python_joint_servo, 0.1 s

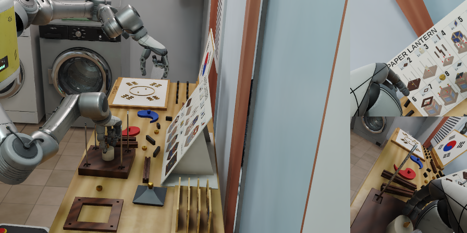R joints 40 42 -66 127 45 -59 12, 463 -12 78, 2 2 -100, 27 96 2, 39, tips 14 22 133, 26 77 135, 7 77 135, -11 46 60. L joints 55 70 -57 132 47 -80 76, 594 245 268, -1 0 -100, -100 0 1, 43, tips 12 -9 134, 16 -90 136, 7 -47 80, -11 -43 71. Torso joints 759. Base. Camera 775 -1409 842, -5 91 -41, 100 8 4
right.servo_j([0.695, 0.728, -1.155, 2.214, 0.782, -1.024, 0.206])
right.gripper.move(0.039)
right.move_thumb(0.014, 0.022, 0.133)
right.move_index(0.026, 0.077, 0.135)
right.move_middle(0.007, 0.077, 0.135)
right.move_ring(-0.011, 0.046, 0.060)
left.servo_j([0.965, 1.218, -0.992, 2.311, 0.827, -1.397, 1.321])
left.gripper.move(0.043)
left.move_thumb(0.012, -0.009, 0.134)
left.move_index(0.016, -0.090, 0.136)
left.move_middle(0.007, -0.047, 0.080)
left.move_ring(-0.011, -0.043, 0.071)
torso.move(0.759)
base.move(0.000, 0.000, 0.000)

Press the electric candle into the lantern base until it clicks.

right.servo_j([0.756, 0.762, -1.114, 2.276, 0.857, -1.072, 0.242])
right.gripper.move(0.048)
right.move_thumb(0.013, 0.017, 0.134)
right.move_index(0.026, 0.082, 0.135)
right.move_middle(0.007, 0.083, 0.135)
right.move_ring(-0.011, 0.044, 0.066)
left.servo_j([0.886, 1.289, -0.971, 2.235, 0.812, -1.265, 1.234])
left.gripper.move(0.031)
left.move_thumb(0.014, -0.018, 0.134)
left.move_index(0.016, -0.080, 0.136)
left.move_middle(0.006, -0.047, 0.081)
left.move_ring(-0.010, -0.044, 0.072)
